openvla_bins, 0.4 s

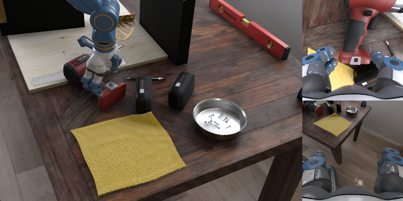R -189 248 615, 55 -5 83, 79 36 -51, 115, tips 0 -72 116, 15 70 117, -15 70 117. L -136 -65 1121, -11 68 73, 53 -58 62, 70, tips 0 47 116, 15 -45 118, -15 -46 117. Camera 1546, 4 -75 -66

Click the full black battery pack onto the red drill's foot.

128 128 128 128 128 128 255 128 128 128 128 128 128 128 128 128 140 127 125 135 95 81 140 128 124 128 128 131 128 128 131 128
